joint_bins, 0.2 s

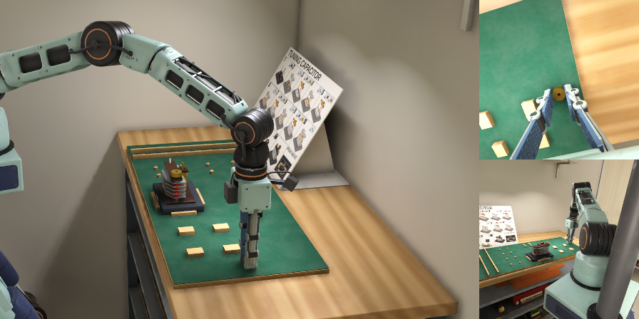R joints 44 63 -12 54 12 64 -43, 463 -507 37, 1 0 -100, -22 -98 0, 24. Torso joints 377. Base. Camera -244 -1776 851, 44 81 -38, 89 -46 3

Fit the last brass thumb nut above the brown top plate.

128 124 128 128 127 132 128 34 128 128 128 128
